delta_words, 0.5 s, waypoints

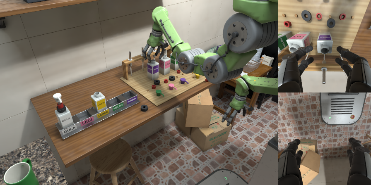R 553 872 929, 0 100 0, -85 0 -53, 126, tips 18 -74 147, 18 74 147, -18 74 147, -18 -74 147. L 63 525 1089, -12 98 17, -80 0 -60, 63, tips 18 39 146, 18 -40 146, -18 -40 146, -18 40 146. Base. Camera 1584, -2 58 81, 100 3 0

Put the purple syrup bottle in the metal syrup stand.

R right 0 L right 1 down 43 tipaway 0 open 1t500500500i500500500r500500500 B500500500
